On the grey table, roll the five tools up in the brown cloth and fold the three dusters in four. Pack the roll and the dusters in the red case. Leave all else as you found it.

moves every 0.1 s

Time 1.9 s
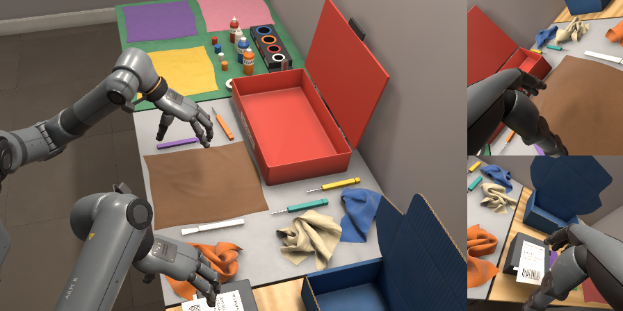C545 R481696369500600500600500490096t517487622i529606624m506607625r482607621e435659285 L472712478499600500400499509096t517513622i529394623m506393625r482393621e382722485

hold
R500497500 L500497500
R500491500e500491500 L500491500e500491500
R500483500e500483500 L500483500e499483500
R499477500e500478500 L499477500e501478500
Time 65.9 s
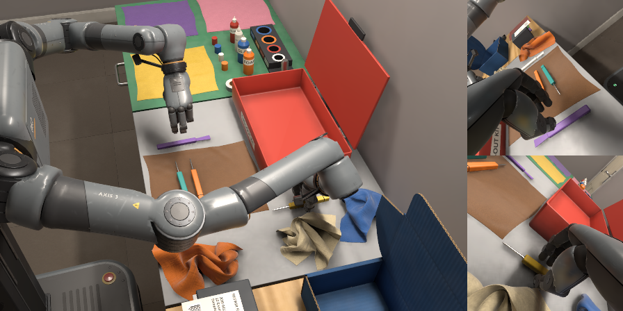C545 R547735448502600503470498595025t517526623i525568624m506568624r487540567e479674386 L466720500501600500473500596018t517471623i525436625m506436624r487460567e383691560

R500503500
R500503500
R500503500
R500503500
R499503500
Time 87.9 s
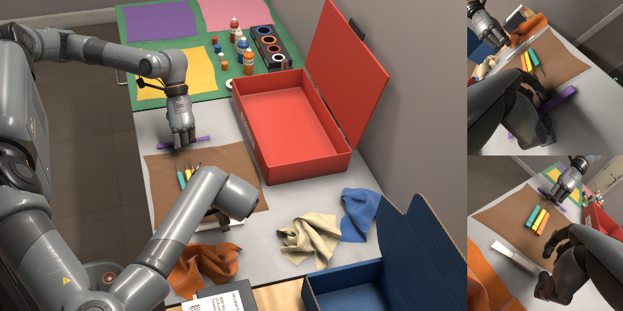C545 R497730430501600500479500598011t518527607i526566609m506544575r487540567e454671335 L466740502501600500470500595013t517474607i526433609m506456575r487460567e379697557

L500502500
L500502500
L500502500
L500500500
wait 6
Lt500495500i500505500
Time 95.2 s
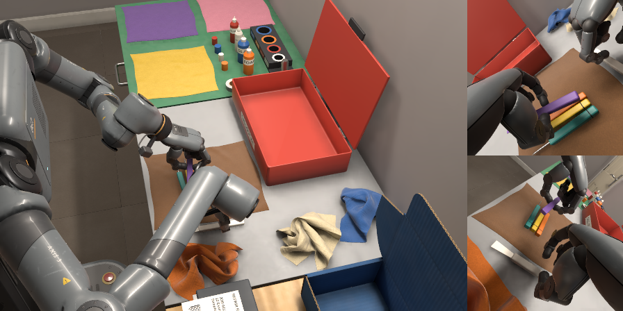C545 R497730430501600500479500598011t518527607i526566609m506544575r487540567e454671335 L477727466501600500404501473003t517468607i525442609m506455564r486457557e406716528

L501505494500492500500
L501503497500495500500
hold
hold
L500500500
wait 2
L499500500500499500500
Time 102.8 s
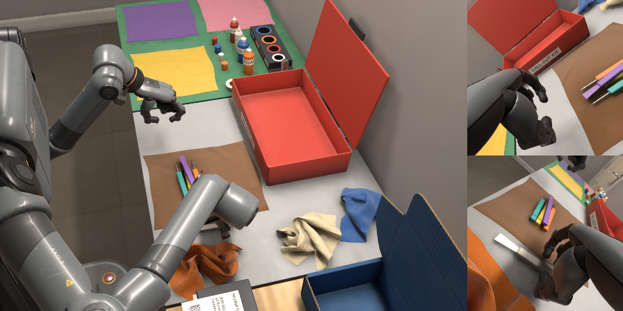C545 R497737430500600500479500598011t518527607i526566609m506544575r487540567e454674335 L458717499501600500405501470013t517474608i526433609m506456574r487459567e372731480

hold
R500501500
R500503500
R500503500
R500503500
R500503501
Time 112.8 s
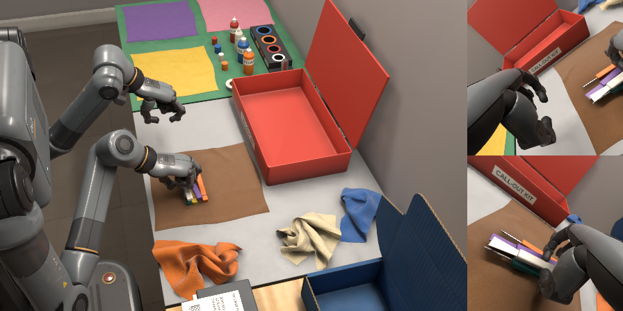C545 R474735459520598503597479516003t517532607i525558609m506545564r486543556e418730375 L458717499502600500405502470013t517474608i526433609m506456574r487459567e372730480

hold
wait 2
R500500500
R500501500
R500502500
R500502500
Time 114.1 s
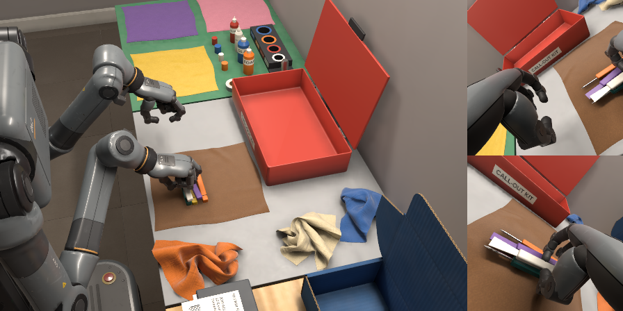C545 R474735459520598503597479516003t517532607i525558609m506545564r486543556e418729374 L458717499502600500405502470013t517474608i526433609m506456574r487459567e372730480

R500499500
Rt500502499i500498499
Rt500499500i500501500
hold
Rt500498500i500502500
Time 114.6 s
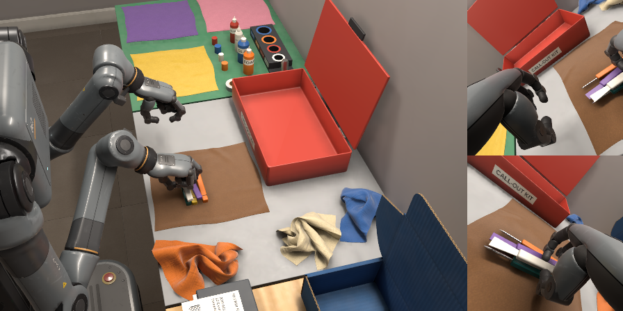C545 R474735459520598503597479516005t517530607i525559609m506545564r486543556e418730375 L458717499502600500405502470013t517474608i526433609m506456574r487459567e372730480

R500499500t500498500i500502500
R500497500t500495501i500505500m500500501
R500494500t501496500i501506500m500499505r500499505
R500489499t501498500m500498507r500497506
R500484498m500499507r500498507
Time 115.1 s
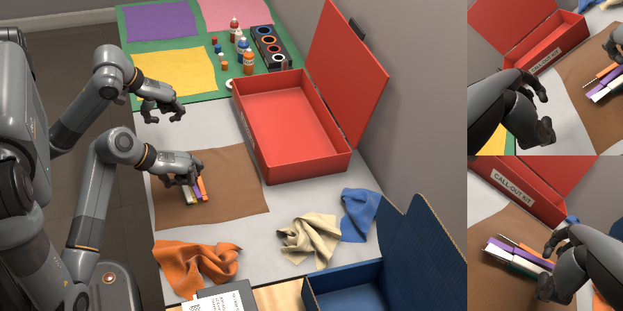C545 R474731459520598503597479516012t517526607i526566609m506543570r487540562e418730376 L458717499502600500405502470013t517474608i526433609m506456574r487459567e372730480

R502479494t500501500m500500506r500499505
R504477491r500500504
R505479488
R505482488m500500501
R503490492
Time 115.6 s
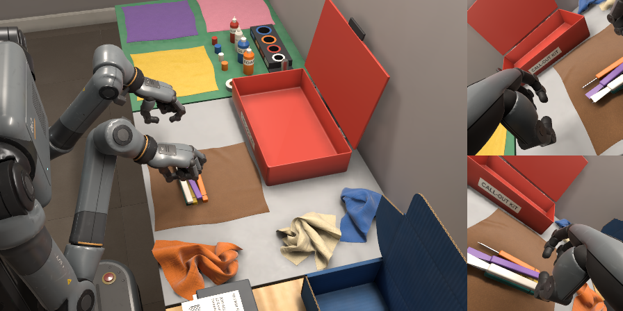C545 R476720454520598503597479516012t517526607i526566609m506544575r487540566e421729378 L458717499502600500405502470013t517474608i526433609m506456574r487459567e372730480

hold
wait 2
Rt500499501i500501502m500500501
Rt500494508i501509510m500501512
Rt500482515i502524516m500510532
Rt500471514i503532512m500539545
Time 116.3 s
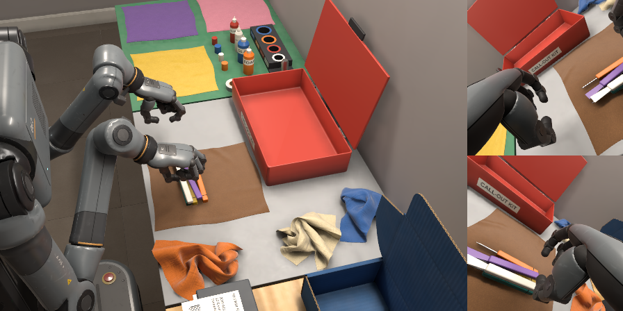C545 R476720453520598503597479516026t517519616i527578621m506544590r487540566e421729377 L458717499502600500405502470013t517474608i526433609m506456574r487459567e372730480

Rt500470506i502526503m500560534
Rt500480499m500543516
Rt500490498i501505498m500525501
Rt500495499m500511499
hold
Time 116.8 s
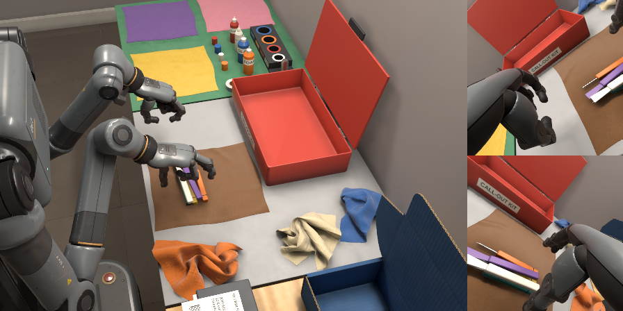C545 R476720453520598503597479516096t517488622i529601625m506604625r487540566e421729377 L458717499502600500405502470013t517474608i526433609m506456574r487459567e372730480

hold
hold
R500500501t500504501i500498500m500495500
R501501503500499501500t500510502i499492500m500489500
R501503505500497503500t500510501i500495499m500487500
R501504507499496505500t500507500i500501498m500495500
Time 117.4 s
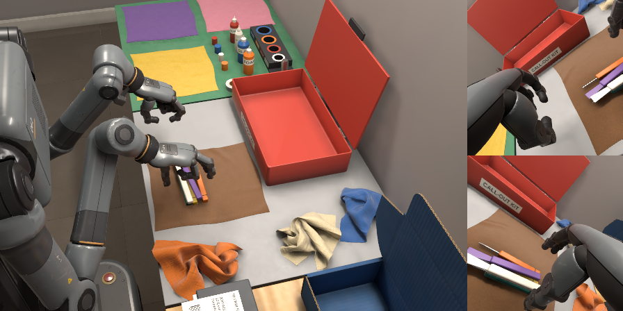C545 R476721455518598503597481518083t517496624i528594626m506597624r487540566e421729378 L458717499502600500405502470013t517474608i526433609m506456574r487459567e372730480

R501506508499496505500t500505500i500499499m500496500
R501508508499496506500t500504501m500497500
R501510507499495506500t500502500m500498500
R500511506499495506500e503499501
R500515506499496505500
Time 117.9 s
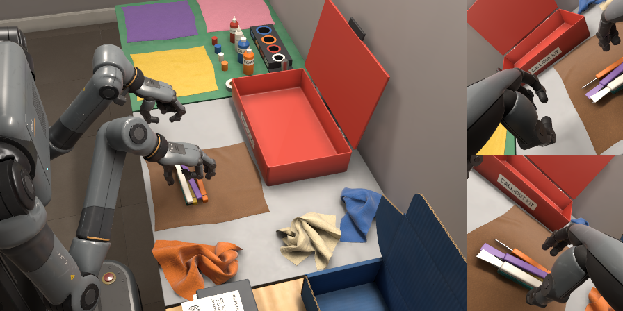C545 R476726459507600502596493527075t517501624i528593625m506593624r487540566e423729381 L458717499502600500405502470013t517474608i526433609m506456574r487459567e372730480

R501518505499497504500
R500518504499499503500
R500516502499499502500
R500512501
R500507501
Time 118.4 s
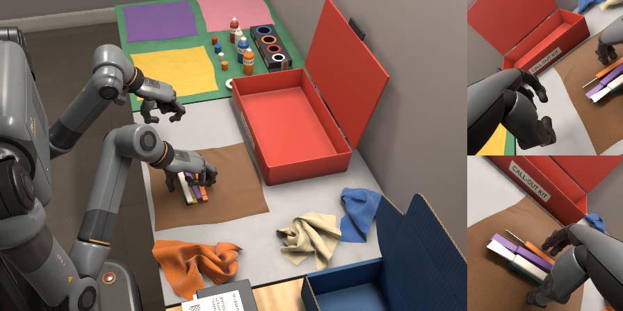C545 R476735460502600500595498530076t517501623i528593625m506593624r487540566e421730380 L458717499502600500405502470013t517474608i526433609m506456574r487459567e372730480

R500503501
hold
hold
hold
R499500499t500507500i499494500m500494500
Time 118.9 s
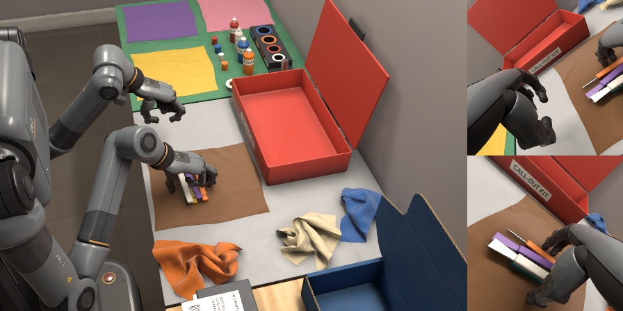C545 R476735461502600500595498530076t517501623i528593625m506593624r487540566e421730380 L458717499502600500405502470013t517474608i526433609m506456574r487459567e372730480

Rt500513500i499488500m500489500
Rt500513500i499488500m500488500
Rt500511500i499488500m500488500
Rt500503500i500499500m500499500
Rt500499500i500499500m500499500
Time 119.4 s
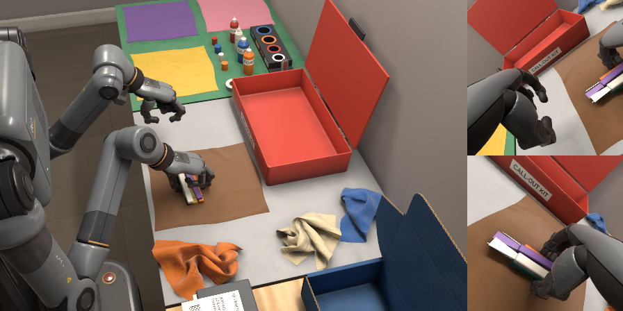C545 R476735461502600500595498530046t517516623i526578625m506578624r487540566e420730380 L458717499502600500405502470013t517474608i526433609m506456574r487459567e372730480

Rt500502500i500497500m500497500
Rt500502500i500497500m500497500
Rt500501500
Rt500501500i500499500m500499500
Rt500503500i500498500m500498500r500500498
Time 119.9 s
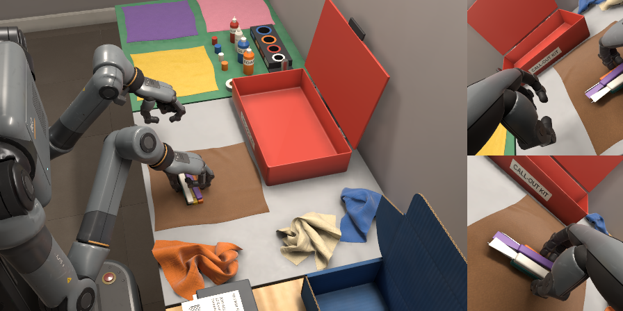C545 R476735461502600500595498530043t517517623i526576625m506576625r487540566e421730380 L458717499502600500405502470013t517474608i526433609m506456574r487459567e372730480

Rt500501500i500499500m500499500r500500501
Rt500504500i500498500m500498500r500500499
Rt499501500i500499500m500499500r500500501
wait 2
R500501500t500504500i500498500m500498500
Rt501508499i500496499m500496499r500500497
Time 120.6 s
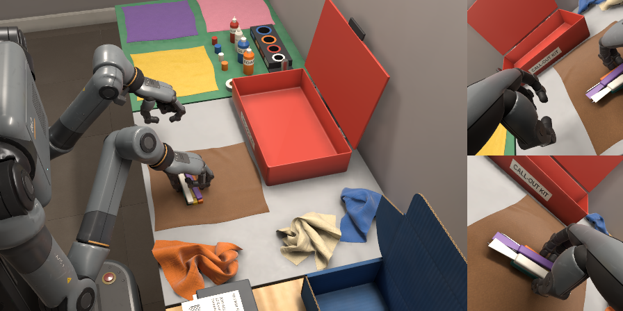C545 R476736461502600500595498530039t517519624i526575625m506575625r487540566e420730380 L458717499502600500405502470013t517474608i526433609m506456574r487459567e372730480

Rt501508499i500496499
Rt501508499i500495499m500496499r500500497
Rm500496499r500500497
Rr500500497
Rr500500497
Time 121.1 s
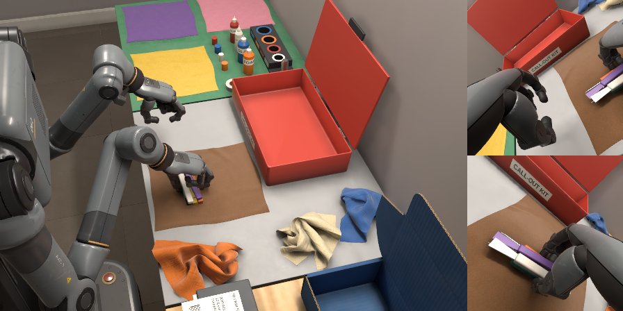C545 R476736461502600500595498530038t517520624i526574624m506574624r487540561e420730380 L458717499502600500405502470013t517474608i526433609m506456574r487459567e372730480

Rr500500497
hold
Rr500501498
hold
Rr500501499
Rr500501499
Rr500501499
Rr500501499
Rr500501499
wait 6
Ri500496500
hold
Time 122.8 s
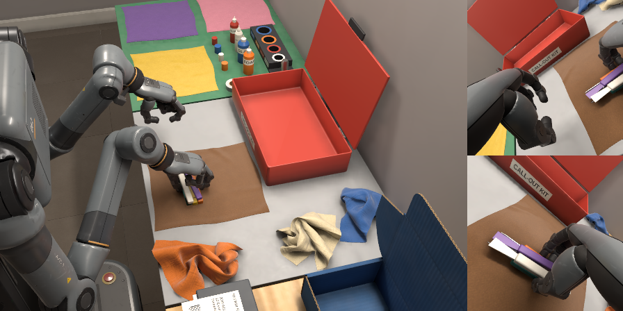C545 R476736461502600500595498530038t517520624i526574625m506574624r486543556e420730380 L458717499502600500405502470013t517474608i526433609m506456574r487459567e372730480

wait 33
R500499500
R501499501500501500500
R502498501
R503498501500501500500
R504499501500501500500
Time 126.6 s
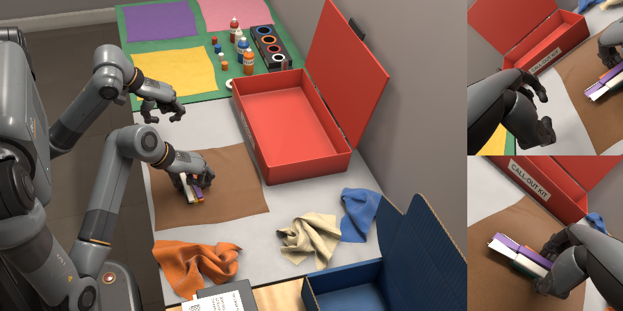C545 R477735461502600500596498529038t517519624i526574625m506574624r486543556e421730381 L458717499502600500405502470013t517474608i526433609m506456574r487459567e372730480

R505499501500501500500
R505499502500501500500
R505500502500501500500
R504500501500501500500
R503500501500501500500
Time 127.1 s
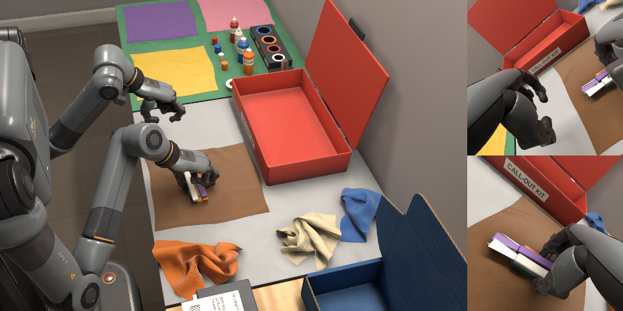C545 R480735462502600500596499527038t517519624i526574625m506574624r486543556e422730382 L458717499502600500405502470013t517474608i526433609m506456574r487459567e372730480

R502501501500501500500
R502501501
hold
R500500500
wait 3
Rt501508499m500497500
hold
Rt501507499
Rt500503500i500498500m500499500
Rt500499500i500501500m500500499
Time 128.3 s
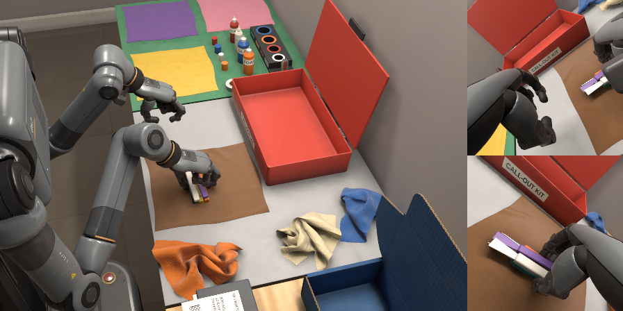C545 R480735462502600500597498526039t517519624i526574625m506574625r486543556e423729383 L458717499502600500405502470013t517474608i526433609m506456574r487459567e372730480

Rt500499500i500501500m500501500
Rt500498500i500502500m500502500
Rt500498500i500502500m500503500
Rt500495500i500505500m500505500r500500501
Rt500493500i501507500m500506500r500499505
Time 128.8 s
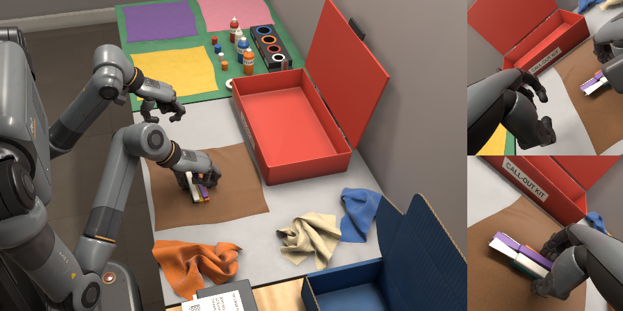C545 R480736462502600500597499526046t517516624i526578625m506578625r486543556e423729383 L458717499502600500405502470013t517474608i526433609m506456574r487459567e372730480

hold
Rr500499505
Rm500501500r500499505
Rr500499505
hold
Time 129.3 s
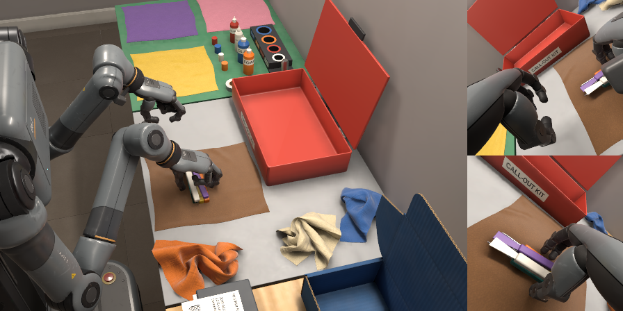C545 R480736462502600500597499526056t517510624i527583625m506583625r487541565e423729383 L458717499502600500405502470013t517474608i526433609m506456574r487459567e372730480

hold
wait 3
R500498500
R500494500
R500489500
R500485500
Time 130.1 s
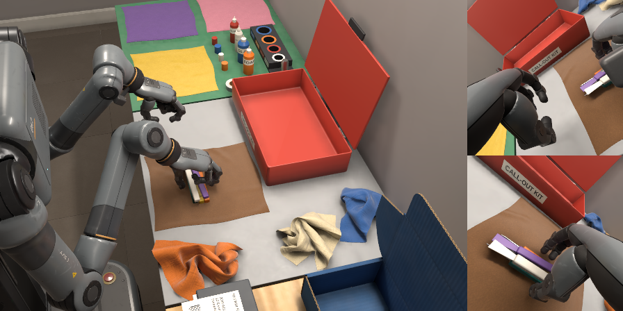C545 R480733462502600500597498526056t517510624i527583625m506583625r487541566e424729384 L458717499502600500405502470013t517474608i526433609m506456574r487459567e372730480

R500484500e512497502
R500485500e514496501
R500490500e508498501
hold
hold
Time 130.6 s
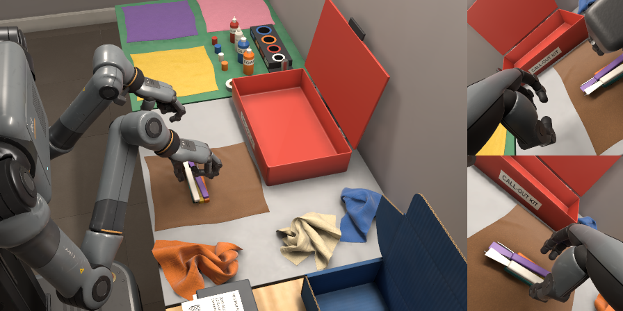C545 R480727462502600500597498526056t517510624i527583625m506583625r487541566e428728385 L458717499502600500405502470013t517474608i526433609m506456574r487459567e372730480

hold
R500499500 L500499500
R500494500e500495500 L500494500e501495500
R500487500e500487499 L500487500e500487500
R500480500e500481500 L500480500e501481500
R500475499e501479502 L500475500e504479500
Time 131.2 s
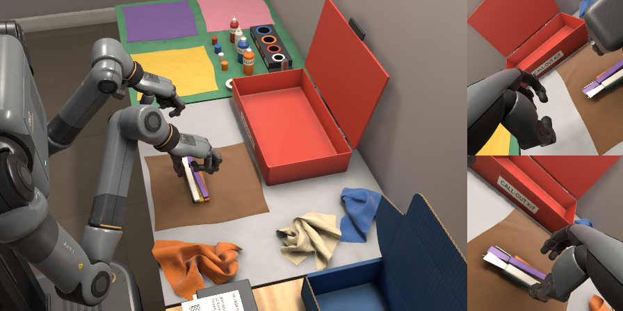C545 R480721462502600500597498526056t517510624i527583625m506583625r487541566e428723386 L458711499502600500405501470013t517474608i526433609m506456574r487459567e373725480

R500475499e501479502 L500474500e505479500
R500479500e500480500 L500478500e501480500
R500479501e500480500 L500480500e500480500
R500480500e500480499 L500481500e499480500
R500481500e499480499 L500481500e499480500
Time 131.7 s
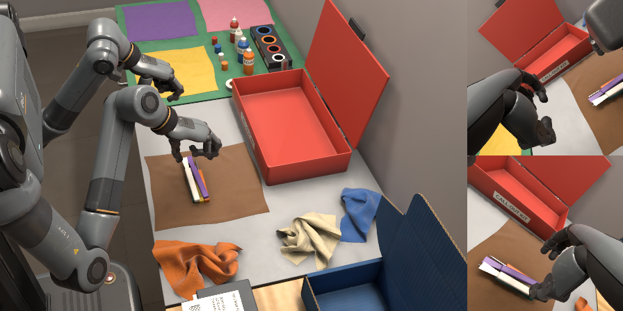C545 R480709462502600500597498526056t517510624i527583625m506583625r487541566e429712386 L458699499502600500405502470013t517474608i526433609m506456574r487459567e374714480

R500481500e499480499 L500480500e499480500
R500480500e500480499 L500480500e499479500
R500483500e499480497 L500483500e496480500
R500490500e497484496 L500490500e493484500
hold
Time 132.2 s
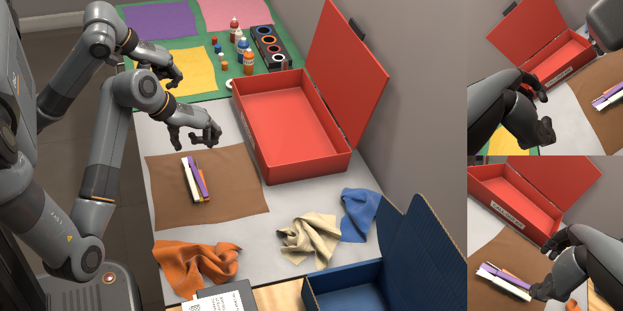C545 R480699462502600500597498526056t517510624i527583625m506583625r487541566e428701385 L458690499502600500404502470013t517474608i526433609m506456574r487459567e373703480

L499500500
R500499500
hold
hold
hold
Rt500496501i500505501m500491497
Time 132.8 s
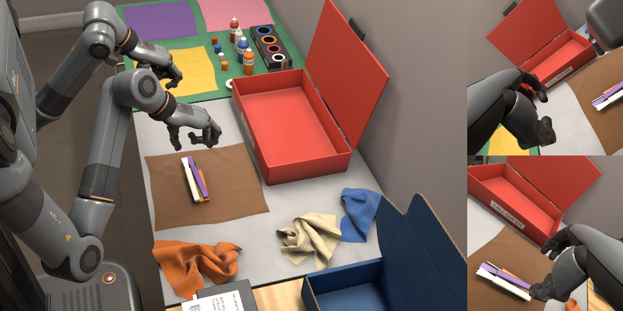C545 R480699462502600500597499526056t517510624i527583625m506583625r487541566e428701385 L458690499502600500405502470013t517474608i526433609m506456574r487459567e372703480

Rt500488501i501513501m500477485
Rt500482499i501517500m500464464
Rt500482497i501515498m500473459
Ri501509498m500487472
hold
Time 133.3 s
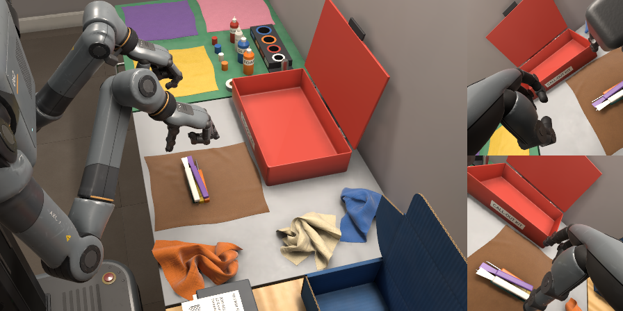C545 R480699462502600500597499526069t516489622i529604624m506544581r487541566e428701385 L458690499502600500405502470013t517474608i526433609m506456574r487459567e372703480

Rm500499494
hold
Rm500500497 Li500499501
Lt500505506i500493508
Lt499517514i501480515
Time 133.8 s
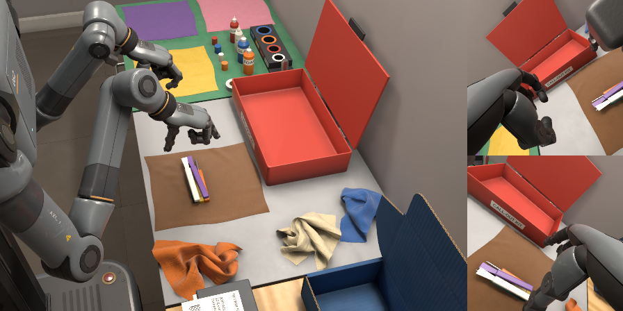C545 R480699462502600500597499526071t516487622i529605624m506544575r487541566e428701385 L458690499502600500405502470015t517475609i526431612m506456574r487459567e372703480

Lt500528514i503469512
Lt501530508i503472505
Lt501522500i501486500
Lt500511498i500494499
hold
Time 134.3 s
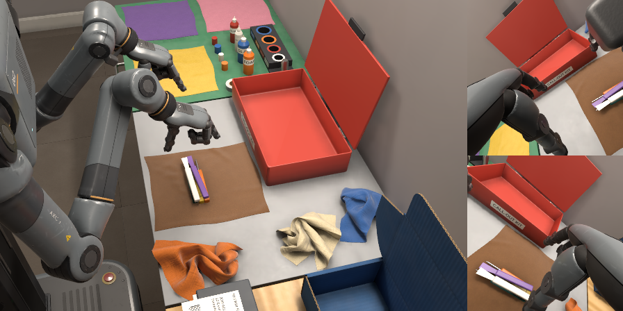C545 R480699462502600500597499526071t516487622i529605624m506544575r487541566e428701385 L458690499502600500405502470068t517512622i529398625m506456574r487459567e372703480

hold
hold
R500501499500499500500t501504501i500496501 L501504500t500496501i499505501e497501505
R500502496500497500500t500510502i499490501 L502511500500501500500t500490502i499511501e491502511
R499503493500494500500t500514502i499489501 L503521501500503500500t500485501i499511500e483503521
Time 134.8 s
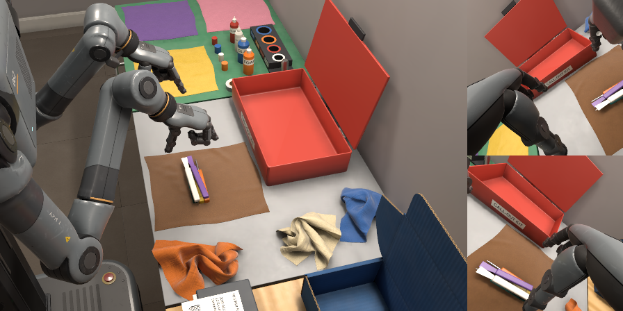C545 R480700461501600500596499528064t517490623i528599626m506544575r487541566e428701384 L458692499501600500404501471062t517508623i528402626m506456574r487459567e370703483

R498504490500491500500t500512501i499491499 L505529501500504500500t500486500i499508499e477502532
R498506487500488500500i499491499 L505537501500505501500t500490500i499508500e473499542
R498508484500486500500i499490500 L505540501500506501500t500489500i499512500e474495544
R497509483500484501500t500504498i499488500 L504535501500508500500t500486500i499511500e480495531
R497509484500484501500t500509499i499488500 L503527500499509500500t500488500i499510500e486496515
